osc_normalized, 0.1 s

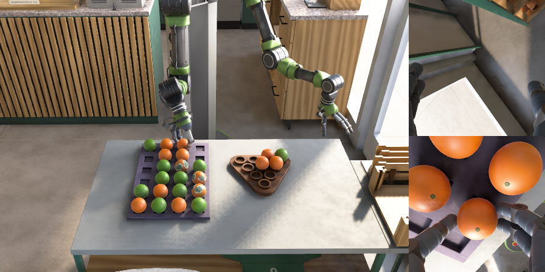R 419 -451 801, 1 0 -100, -100 0 -1, 46, tips 0 -32 145, 12 31 147, -12 31 147. L 687 221 704, 57 0 -82, -82 0 -57, 126, tips 0 75 145, 12 -74 147, -12 -74 147. Camera 1500 -1181 1781, -64 50 -59, 62 79 -1

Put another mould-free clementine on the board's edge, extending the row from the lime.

[0.007, 0.004, 0.016, 0.000, 0.001, 0.007, 0.52, 0.000, 0.000, 0.000, 0.000, -0.008, -0.001, 0.000, 0.000, 0.000, 0.000, 0.000, 0.000, 0.000, 0.000, 0.000, -1.00, 0.000, 0.000, 0.000, 0.000, 0.000, 0.000, 0.000, 0.000, 0.000]
